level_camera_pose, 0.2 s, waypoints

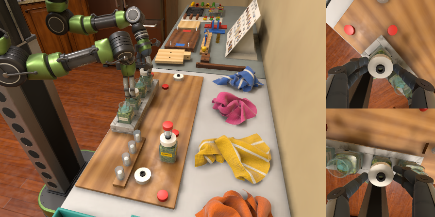R -147 525 777, 0 100 -1, 2 -1 -100, 54, tips 0 -36 145, 12 35 147, -12 35 147. L -99 524 950, -1 100 0, 47 1 -88, 54, tips 0 36 145, 12 -35 147, -12 -36 147. Base. Camera 650, -2 63 78, 100 3 0
R463631444500600499502499400054t500500500i500500500m500500500 L475631488499600500547501412054t500500500i500500500m500500500 B500500500

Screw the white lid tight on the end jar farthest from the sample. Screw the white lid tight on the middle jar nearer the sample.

R463631444500600499555499416055i500501500 L475631488500600500585500448056
